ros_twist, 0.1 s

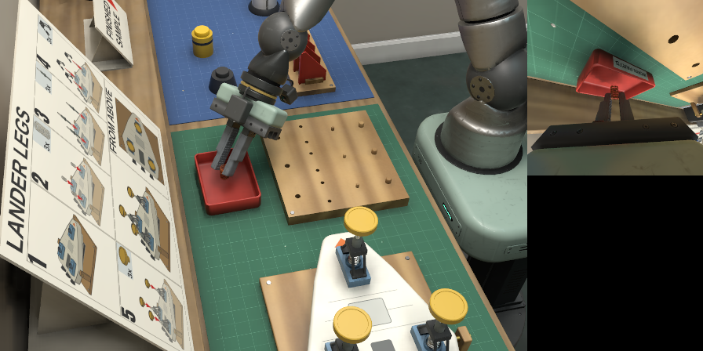R 542 68 48, 51 43 -74, -64 77 0, 13. Camera 641 798 796, -15 -67 -72, -98 21 1

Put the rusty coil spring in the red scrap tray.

twist: {linear: {x: 0.002, y: -0.002, z: -0.040}, angular: {x: 0.00, y: 0.00, z: 0.00}}
gripper: {position: 0.000}
